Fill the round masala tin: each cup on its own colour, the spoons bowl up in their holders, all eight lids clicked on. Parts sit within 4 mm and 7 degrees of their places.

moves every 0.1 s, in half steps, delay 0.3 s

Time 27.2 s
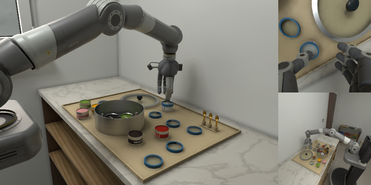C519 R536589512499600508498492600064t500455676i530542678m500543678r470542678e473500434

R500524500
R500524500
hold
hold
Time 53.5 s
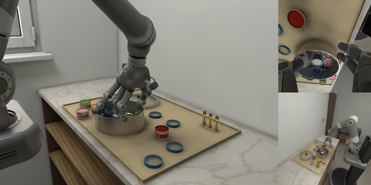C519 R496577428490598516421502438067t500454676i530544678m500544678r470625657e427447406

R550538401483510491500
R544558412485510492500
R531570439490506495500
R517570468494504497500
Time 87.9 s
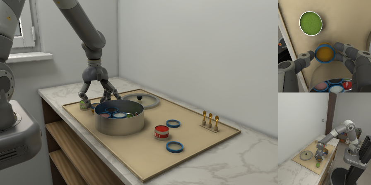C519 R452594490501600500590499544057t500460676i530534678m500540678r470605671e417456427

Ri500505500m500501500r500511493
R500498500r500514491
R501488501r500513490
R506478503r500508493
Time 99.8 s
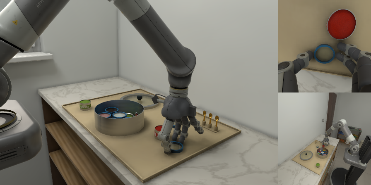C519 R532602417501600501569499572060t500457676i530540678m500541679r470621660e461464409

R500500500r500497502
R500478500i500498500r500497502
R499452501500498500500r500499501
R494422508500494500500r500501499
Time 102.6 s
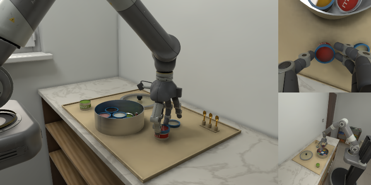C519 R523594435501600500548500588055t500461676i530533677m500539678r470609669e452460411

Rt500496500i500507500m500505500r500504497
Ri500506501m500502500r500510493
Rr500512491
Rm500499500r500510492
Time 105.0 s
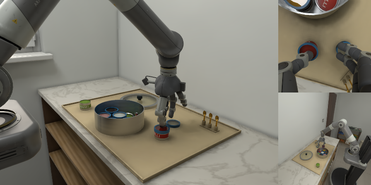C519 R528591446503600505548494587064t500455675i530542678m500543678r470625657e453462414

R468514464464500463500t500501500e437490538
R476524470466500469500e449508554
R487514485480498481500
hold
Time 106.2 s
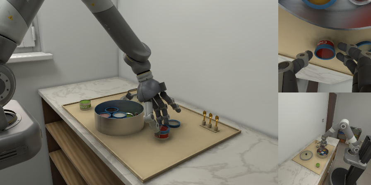C519 R522595436534591477548504587064t500455676i530542678m500543678r470625657e437459424

Rt500502499i500498499m500498499
Rt500503499i500498499m500498499r500495504
Rr500493506
Rt500503500i500498500m500496500r500493506
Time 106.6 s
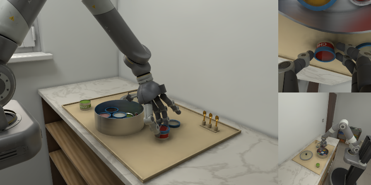C519 R522596436534591477548504587056t500459676i530537678m500539678r470625657e438460425

R500494500r500493506
R499472501500498500500i500499500r500493505
R496446504500492500500r500495503
R484420515500480500500t500503499r500497502
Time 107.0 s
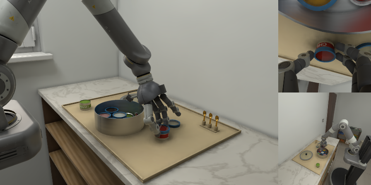C519 R522596436534591477549504587056t500460676i530535678m500539678r470617663e438460424

R470406532500464500500i500499500r500498501
R451424553499450501500
R437456565499440501500
R430482577500436500500
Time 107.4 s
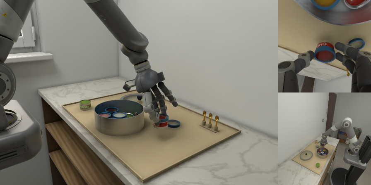C519 R518580440537591483534504594055t500460676i530535678m500539678r470612667e430451413

R428496578500438500500
R436506569500450500500
R452510554500466500500
R474508528500484500500
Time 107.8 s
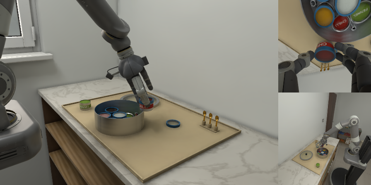C519 R505574454541591499492504600055t500460676i530534678m500539678r470610668e423446404

R493502507501494501500
R500500500
hold
hold
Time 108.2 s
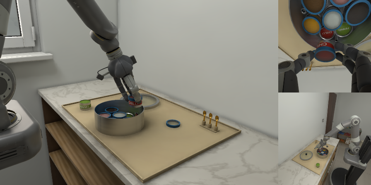C519 R496575464540591508470505595055t500460676i530534678m500539678r470610668e421445403

hold
hold
R500514500500502500500
R500532500
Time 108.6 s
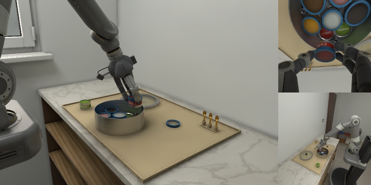C519 R496575464540591508470504595055t500460676i530534678m500539678r470610668e421445403

R500542500
R500546500
R500544500
R500542500
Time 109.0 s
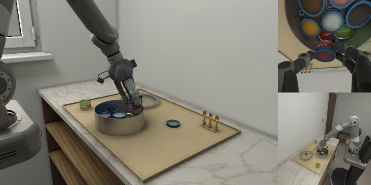C519 R497581464540591508471505596055t500460676i530534678m500539678r470610668e422447407

R499534499
R499528499
R500522500
R500516500t500502500
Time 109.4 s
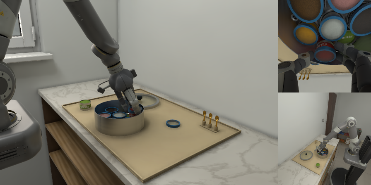C519 R497590464540591508471505596055t500460676i530534678m500539678r470610668e424450413

R500508500t500501500m500499500
Rt500499500i500501500m500501500
Rt500498500i500503500m500502500
R500500500t500497500m500502500
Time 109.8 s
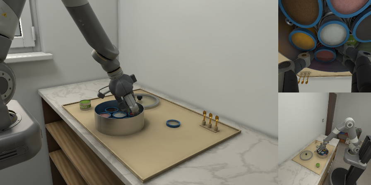C519 R496594464540591508471504596055t500460676i530534678m500539678r470610668e425452418

Rm500502500
Rt500499500i500503500m500501500r500504497
Ri500503500m500500499r500507495
Rr500509493
Rm500499500r500508494
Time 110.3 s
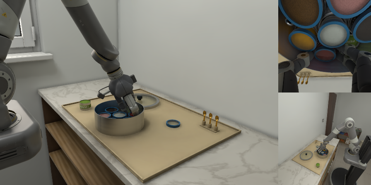C519 R496594464540591508471504596060t500458676i530537678m500541679r470611667e425452418

Rr500506495
R500494500r500505497
R500470500r500504497
R500444500
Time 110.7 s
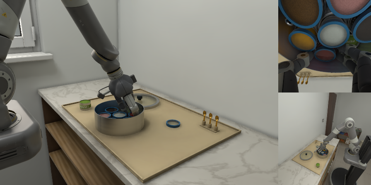C519 R496594464540591508471504596060t500458676i530540678m500541678r470620660e425452418

R500426497
R499426499
R500454500
hold
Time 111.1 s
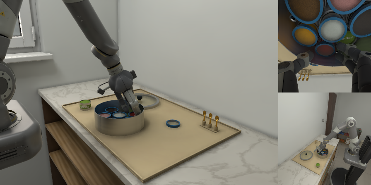C519 R497588464540591508471504596059t500458676i530540678m500541678r470624657e424449413

hold
hold
hold
hold
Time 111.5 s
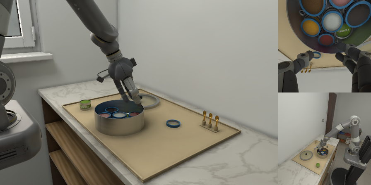C519 R496578464540591508471504596059t500458676i530540678m500541678r470625657e422446405

hold
R501500499
hold
hold
hold
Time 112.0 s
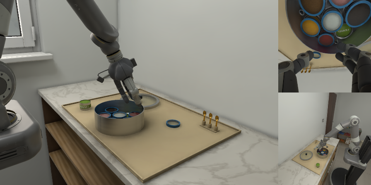C519 R496578464540591508471504596059t500458676i530540678m500541678r470625657e422446405

Rt500497501i500505502m500503500
Rt500485504i500523503m500514503
Rt500467504i500549499m500532503
Rt500457500i500564487m500540500
Ri500553481m500535497
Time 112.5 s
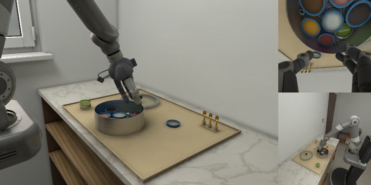C519 R497578464540591508471504596068t500454677i530547680m500545679r470625657e422446405

Ri500531484m500520496
Rt500488497i500516489
Ri500508494
Rt500496499i500507495
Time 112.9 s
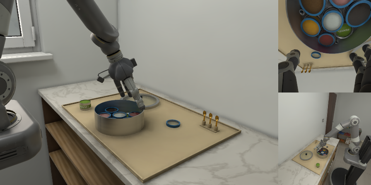C519 R497578464540591508471504596151t500414678i530613665m500588679r470625657e422446405

R503502500500502500500t500508499i500505496m500492500
R511504501499504501500t500512499m500488500
R517506501500506503500t500510499m500489500
R521510500500510506500t500508499m500489500
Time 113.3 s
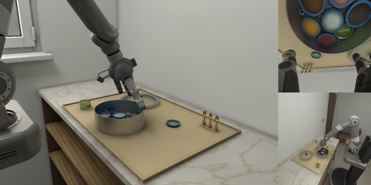C519 R497578464540591508472504596152t500409677i530625657m500588678r470625657e422446405

R524510500500514506500t500508500m500489500
R526512498500516506500t500507500m500489500
R527510500501516507500t500507499m500489499
R528510499500518508500t500507499m500489500
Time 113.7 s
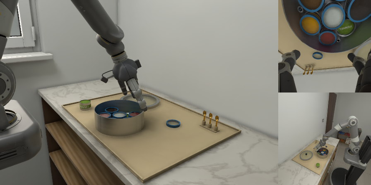C519 R501580463537593504479504598126t500422677i530621661m500572678r470625657e426448409

R528510499500518508500t500507499m500488500
R525512501501518507500t500508499m500487500
R524510500501518507500t500509500m500488500
R523510498501518507500t500509500m500495500
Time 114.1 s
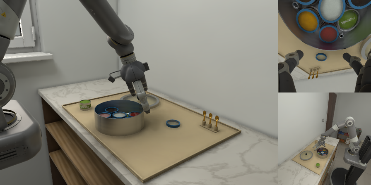C519 R507582463532595499492504600104t500431676i530620661m500558678r470625657e431451413

R524510497502518509500t500509500m500495500
R524508500502518509500t500510500m500496500
R524508500501518507500t500510500
R524510500503518506500t500510500
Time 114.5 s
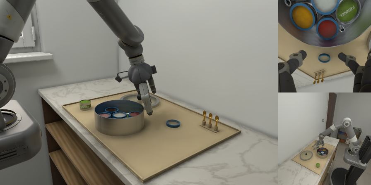C519 R513585463526597496506503600084t500440676i530620661m500548678r470625657e437455416

R524510497504518507500t500501500i500504497m500495500r500499501
R524510497504518507500t500501500i500501499m500494500r500494505
R523508498503518506500t500501500i500504497m500499500r500500499
R521510500503518506500t500504500m500503500r500502498
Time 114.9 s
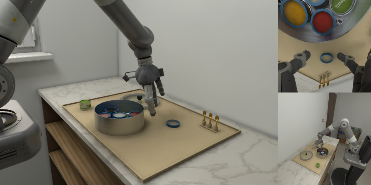C519 R517587463520598494519502598072t500450676i530621661m500545678r470625657e441458418

R523510498504518507500
R524510497504518507500r500502499
R526508498504518507500i500501499
R526510498504518507500
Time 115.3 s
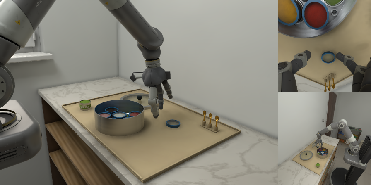C519 R523589463513599494534501594069t500452676i530624658m500544678r470625657e449463420

R526512498505518506500
R527512497505518506500i500502498
R528510499505516506500
R527512497505516506500
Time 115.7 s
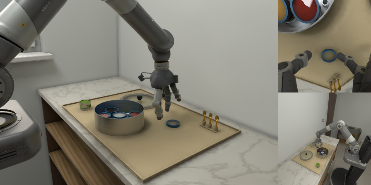C519 R528591462507600495546501589068t500453676i530623658m500544678r470625656e453466421

R526512498506514503500
R523510498504512502500
R518506500503510503500
R517506498503508503500
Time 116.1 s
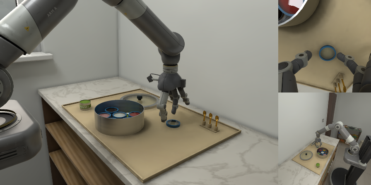C519 R534594462502600498558500582068t500453676i530623659m500544678r470625657e461472421

R511504498
R504502499
hold
hold
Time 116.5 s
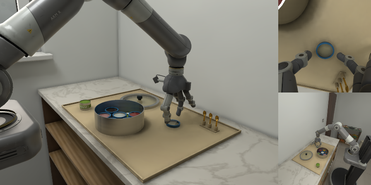C519 R538596462500600500563500578068t500453676i530623659m500544678r470625657e464475421

R500512500500502500500
R499524501e502512511
R499526501e502512511
R499520501t500504500i500502498m500496500
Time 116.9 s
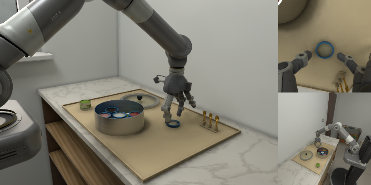C519 R538597462501600500563500578068t500453676i530623659m500544678r470625657e464475422

R501514499t500505500m500495500
R501510499t500505500m500495500
R500506500t500505500m500495500
Rt500505500m500495500
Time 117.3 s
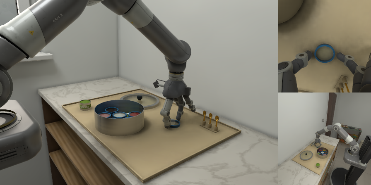C519 R538601462500600500563500578065t500454676i530622659m500543678r470625657e465477423

Rt500505500
Rt500505500
Rt500503499i500502498m500496499r500499501
Rt500505499i500498501m500493499r500495504
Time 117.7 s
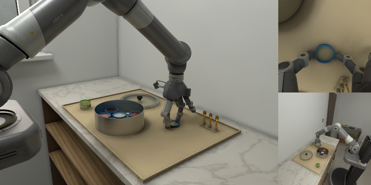C519 R538602462500600500563500578058t500458676i530622659m500539678r470625657e465478423

Ri500496503r500493506
Ri500496503r500493506
Ri500499501r500492506
Ri500501500r500494504
hold
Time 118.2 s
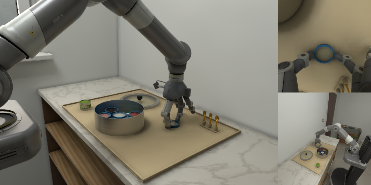C519 R538602462500600500563500578056t500458676i530615665m500537678r470620661e465478424

R500498500r500495503
R497474503i500497502r500493504
R490444504500504500500
R465420512500510500500t500505499i500496503
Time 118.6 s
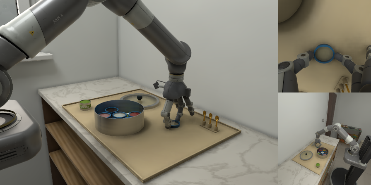C519 R538602462500600500563500578055t500458676i530614666m500537678r470612666e465478423

R438412527500516500500
R412428539500522500500
R394452544500528500500
R387472548499530501500
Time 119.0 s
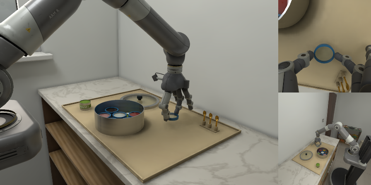C519 R533589464501600500567499574054t500459676i530611668m500537678r470606670e456468421

R384484551499532501500
R383494549500532503500
R383498549500532503500
R386500549499534501500
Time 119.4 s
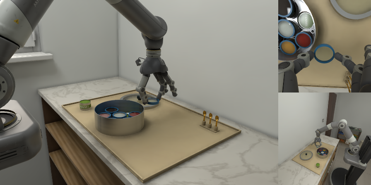C519 R509579474501600500582499558054t500459676i530610669m500537678r470606670e439459422

R384500551500534500500
R383500549500532500500
R384498548500532503500
R386500549500530503500
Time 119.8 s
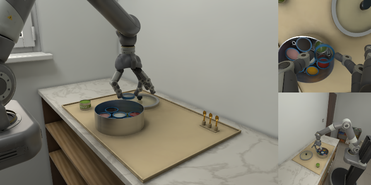C519 R486578484501600500593499538054t500459676i530610669m500537678r470606670e429456422

R384506548500530500500
R386518547500528500500e445508523
R394532544501524501500
R426550534501516501500
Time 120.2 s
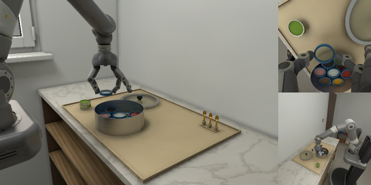C519 R460578494501600500599499514054t500459676i530610669m500537678r470606670e417454424

R458558519501510501500
R483538508501506501500
R496512501
hold
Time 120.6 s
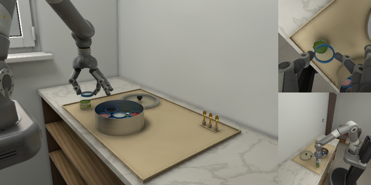C519 R438585503501600500600499496054t500459676i530610669m500537678r470606670e407457430

hold
R503506497
R503510494
R503512497
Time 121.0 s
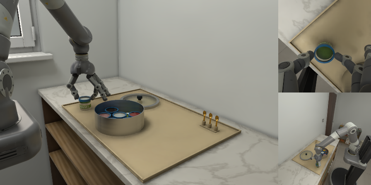C519 R436590504500600500600500493054t500459676i530610669m500537678r470606670e406459433

R500512500
R500510500
R500506500t500503500m500495499
Rt500501500m500498500
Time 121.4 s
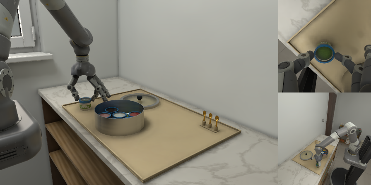C519 R436592504500600500600500493054t500459676i530610669m500537678r470606670e406460434

Rt500499500m500501500
R500500500t500498500m500502500
Rt500497500m500504500
Rt500497500
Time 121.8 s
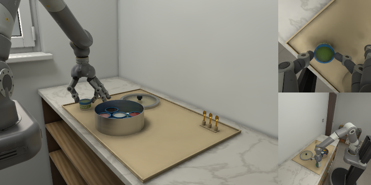C519 R436594504500600500600500493056t500458676i530610669m500538678r470606670e406461434

Ri500501499m500503500r500501499
Rt500499500i500508494m500502500r500510494
R501498499i500511491r500514491
R503488500i500511491r500514490
R507478499499500499500i500508494r500509493
R520474498499500496500i500505496r500505495
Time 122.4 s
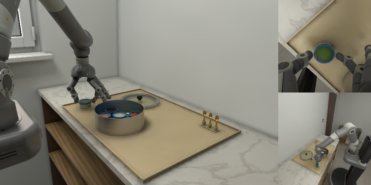C519 R436594504500600500600500493063t500456676i530614666m500542678r470612667e406460434

R536478498499500493500
R545488497499500490500i500501499r500501499
R543498496499500490500r500503497
R530504497r500503497
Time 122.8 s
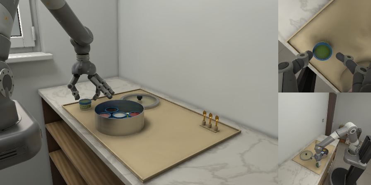C519 R438590504502600500600498493063t500456676i530623658m500542678r470624658e406459433

R516510499500500497500r500505496
R507516499r500503497
R501520499
R500522500r500505496
